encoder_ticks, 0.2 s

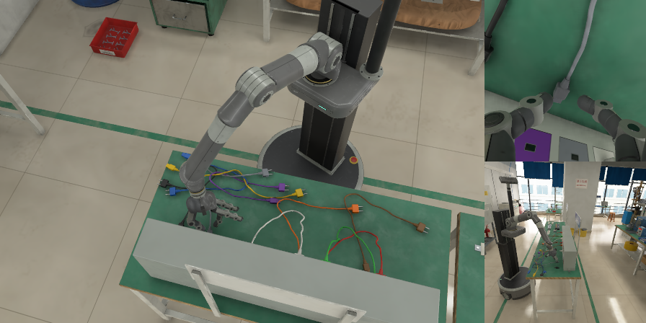R joints 2 63 -11 80 -117 -46 -2, 738 -19 833, 19 32 -93, -84 55 1, 32, tips 0 -29 176, 30 122 159, 0 27 178, -30 124 157. Torso joints 843. Base. Camera 1091 554 2471, -35 -35 -87, -64 77 -5
2071,2762,1917,2957,714,1520,2029,32,0,-29,176,30,122,159,0,27,178,-30,124,157,843,0,0,2048

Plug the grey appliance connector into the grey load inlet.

2060,2784,1912,2937,709,1527,2029,33,0,-29,176,30,126,156,0,27,179,-30,125,156,843,0,0,2048
